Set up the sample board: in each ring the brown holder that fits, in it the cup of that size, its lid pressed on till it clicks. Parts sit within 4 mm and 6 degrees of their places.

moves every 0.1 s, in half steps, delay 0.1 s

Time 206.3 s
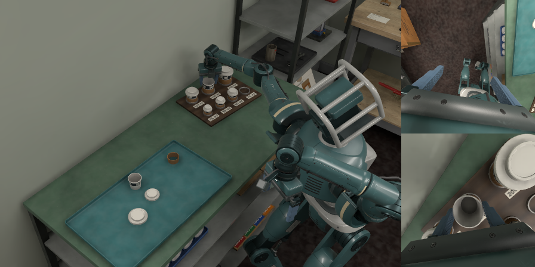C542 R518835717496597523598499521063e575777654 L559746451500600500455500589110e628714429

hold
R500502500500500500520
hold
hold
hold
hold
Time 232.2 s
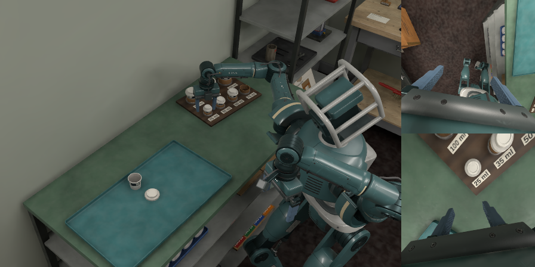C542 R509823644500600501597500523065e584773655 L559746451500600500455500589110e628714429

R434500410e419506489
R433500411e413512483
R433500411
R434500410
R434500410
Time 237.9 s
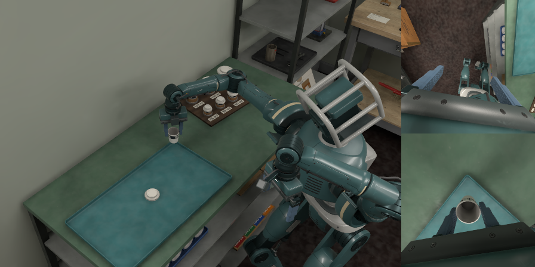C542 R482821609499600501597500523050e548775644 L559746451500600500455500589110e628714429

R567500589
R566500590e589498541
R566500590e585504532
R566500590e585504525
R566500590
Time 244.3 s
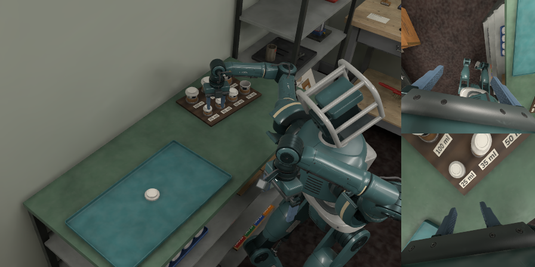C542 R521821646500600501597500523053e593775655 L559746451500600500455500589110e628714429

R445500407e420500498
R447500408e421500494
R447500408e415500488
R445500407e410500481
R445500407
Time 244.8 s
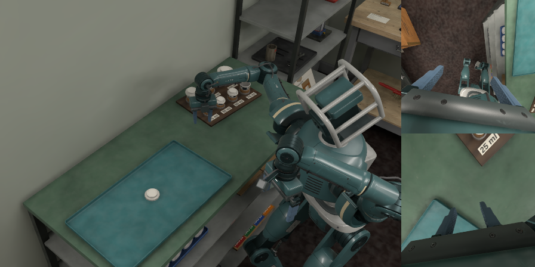C542 R506821620500600501597500523053e570775653 L559746451500600500455500589110e628714429

R447500408
R447500408
R445500407
R445500407
R447500408
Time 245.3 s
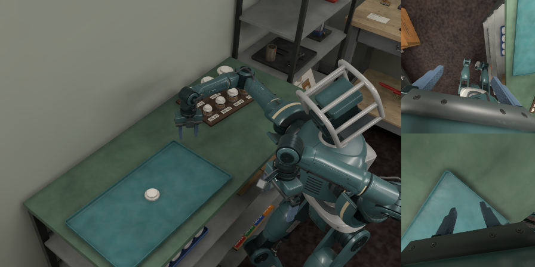C542 R491821595500600500597500523053e545776642 L559746451500600500455500589110e628714429

R447500408e421500437
R445500407e427498431
R444500408e431500427
R447504408e437502421
R447508408e443500417
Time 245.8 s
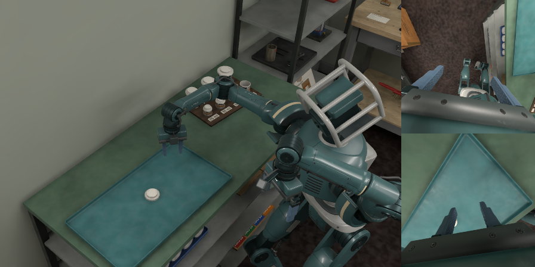C542 R477821572500600500597500523053e528776626 L559746451500600500455500589110e628714429

R447516410
R448530413
R451548420
R461560434
R475566456
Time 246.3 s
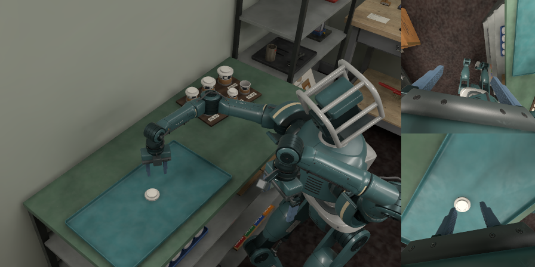C542 R462830547501600500597499523053e514779599 L559746451500600500455500589110e628714429

R487560479
R492544493
R497524498
hold
R502502501
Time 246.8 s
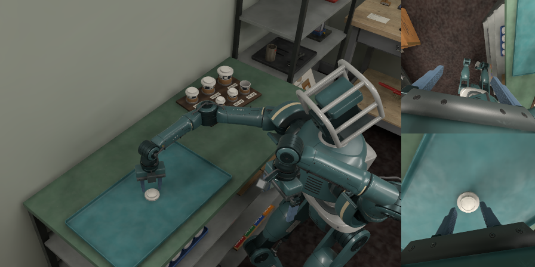C542 R459841542500600500597500523053e513783595 L559746451500600500455500589110e628714429

hold
hold
R500508500
R500518500
R500526500
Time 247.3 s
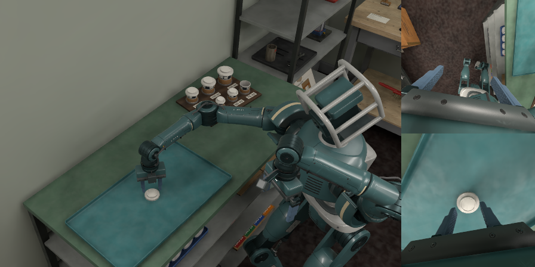C542 R459843543500600500597500523053e513784595 L559746451500600500455500589110e628714429

R500528500
R500522500
R500512500
hold
hold
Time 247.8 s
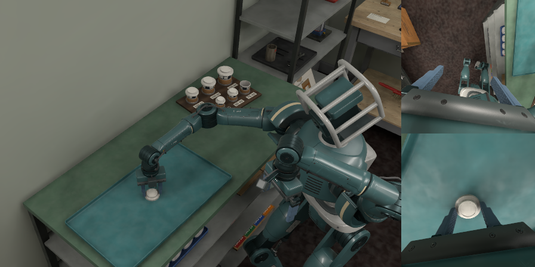C542 R459848543500600500597500523053e513786594 L559746451500600500455500589110e628714429

R500500500500500500487
hold
hold
hold
hold
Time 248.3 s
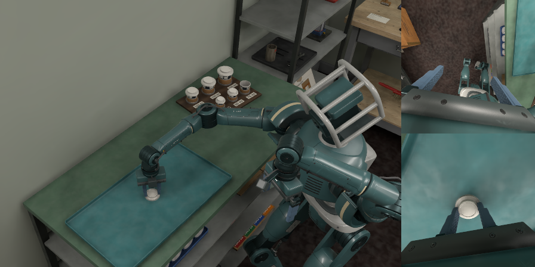C542 R459848543500600500597500523042e513786594 L559746451500600500455500589110e628714429

hold
R499484502
R502466504
R508446514
R516434528
R529430551
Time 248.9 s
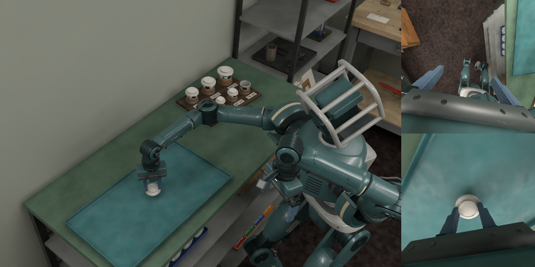C542 R460839545500600500597500523042e514783597 L559746451500600500455500589110e628714429

R542440572
R550456586
R553470590
R555482593
R556490596
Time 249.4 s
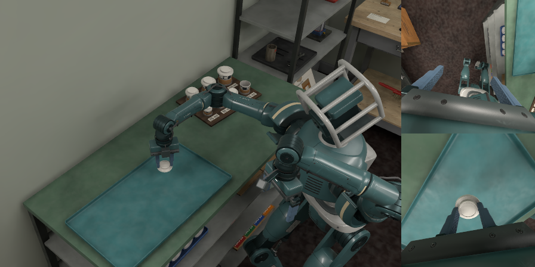C542 R474826568499600500597501523042e526778623 L559746451500600500455500589110e628714429

R556496596
R556500596
R556502596
R556500596
R555500593
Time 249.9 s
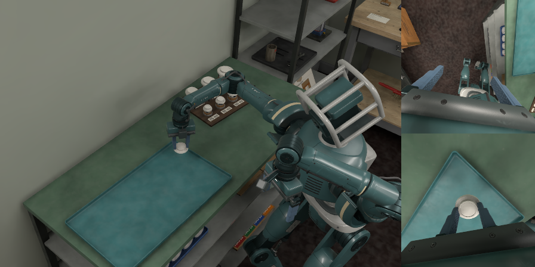C542 R488825591499600500597501523042e542777639 L559746451500600500455500589110e628714429

R557500594
R556500596e592494545
R556500596
R556500596
R556500596
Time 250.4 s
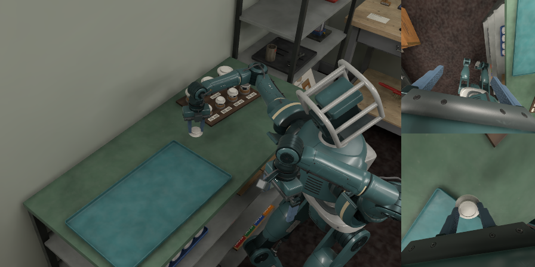C542 R505825619500600500597500523042e572774653 L559746451500600500455500589110e628714429

R554500595e591498515
R554502595e583504508
R554500595
R556500596
R557500594
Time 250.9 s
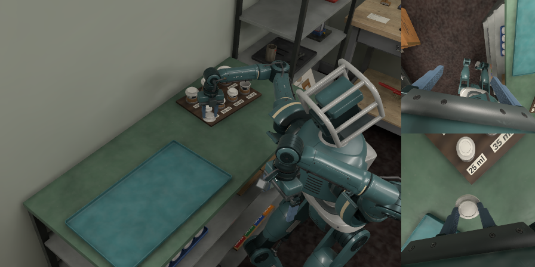C542 R521825645500600500597500523042e595773655 L559746451500600500455500589110e628714429

R556500596e560498492
R554500595e553502491
R556500596e544502491
R556500596e537500491
R555498593e529504493
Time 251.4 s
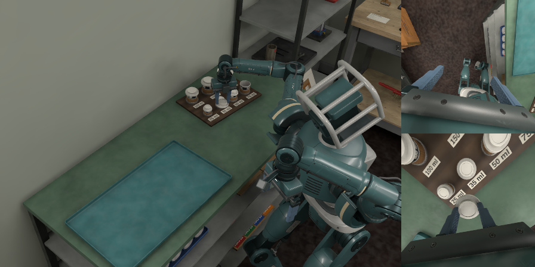C542 R536825671500600501597500523042e609773652 L559746451500600500455500589110e628715429

R555500593
R556502596
R556502596
R554500595e497502501
R555500593e488506505
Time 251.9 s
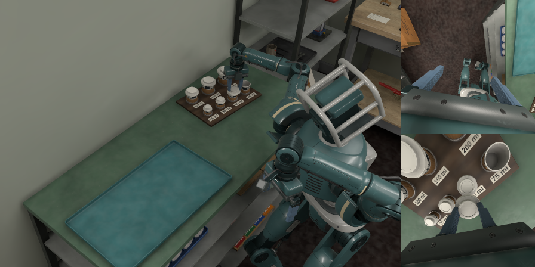C542 R550824694500600501597500523042e613773651 L559746451500600500455500589110e628713429

R553500592
R548502582
R539504568
R527504550
R515504529
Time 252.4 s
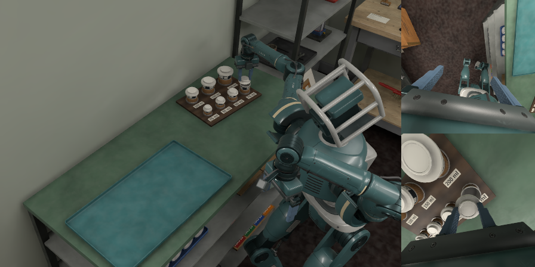C542 R564825716500600501597500523042e606773653 L559746451500600500455500589110e628714429

R505502515
hold
hold
hold
R501510498
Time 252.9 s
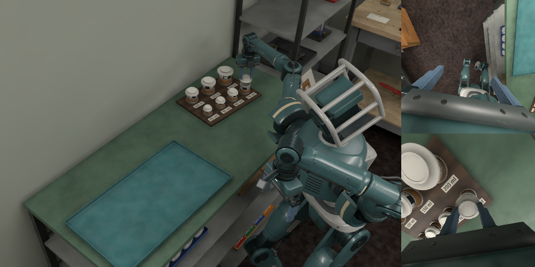C542 R565825718500600501597499523042e605773653 L559746451500600500455500589110e628714429

R499522497
R498530499
R498530499
R498524499
R500518500
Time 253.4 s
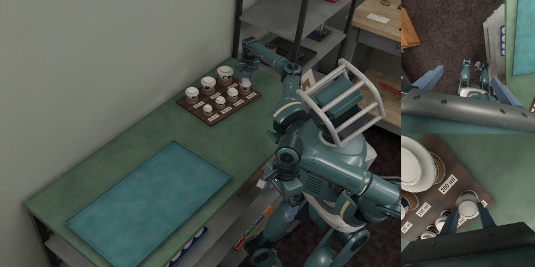C542 R565832717501600501597499523042e605776653 L559746451500600500455500589110e628714429

R500514500
R500512500
R500516500
R500520500
hold
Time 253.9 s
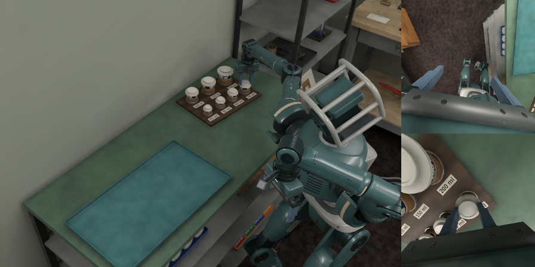C542 R565833717500600502597499523042e605777653 L560746451500600500455499589110e628713429

R500518500
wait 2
R500508500
R499500502498500499513
R500498500e500506500
hold
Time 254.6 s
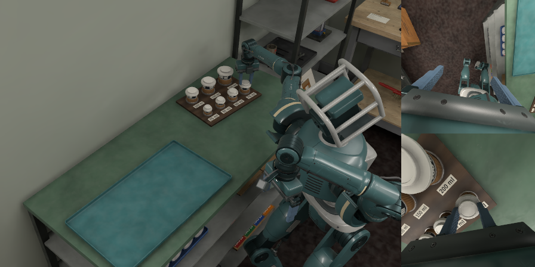C542 R565833717501600501597499523051e605777653 L559746451500600500455500589110e628714429

hold
R500498500
R499488502
R500472500
R501452498
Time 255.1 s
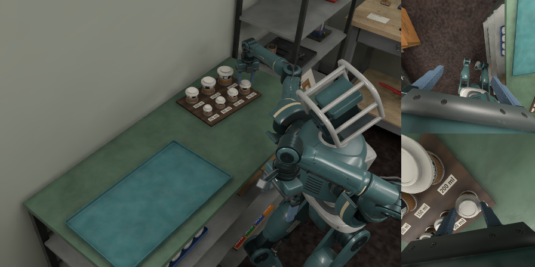C542 R565830717501600501597499523055e605776653 L559746451500600500455500589110e628714429

R503436495500500500540
R503424486500500500540
R505420475500500500540
R509430457500500500540
R513446441e557484480
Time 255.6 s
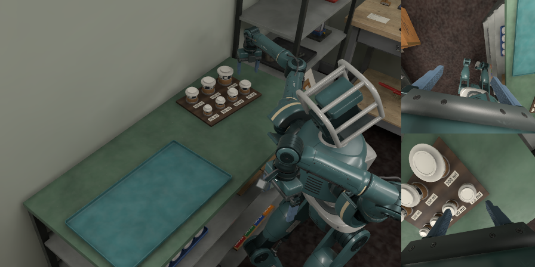C542 R566811712501600502597499523087e611766651 L559746451500600500455500589110e628714429

R514470434
R511490440
R507504456
R503508474
R502506488
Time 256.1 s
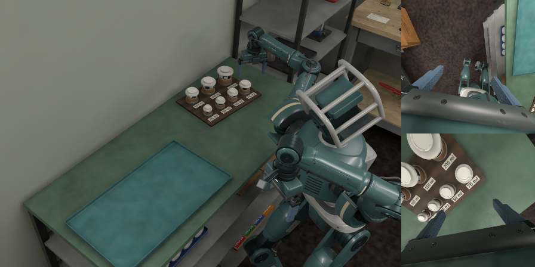C542 R568808698501600502597499523109e622766647 L559746451500600500455500589110e628714429

hold
hold
hold
hold
hold
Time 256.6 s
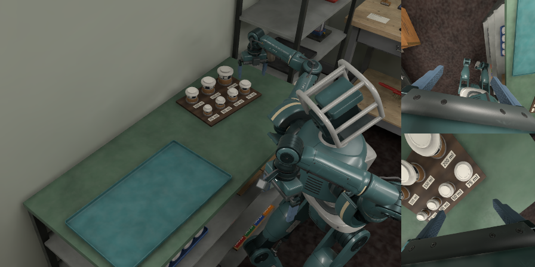C542 R568808698500600501597499523109e623766646 L559746451500600500455500589110e628714429

hold
hold
hold
hold
hold
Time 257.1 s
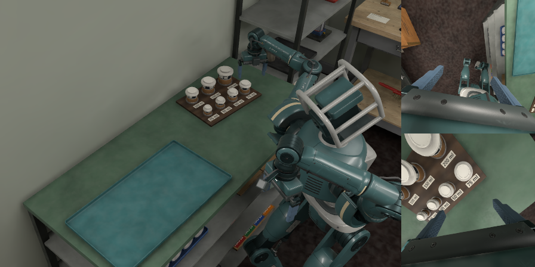C542 R568808698500600501597499523109e623766646 L559746451500600500455500589110e628714429

done
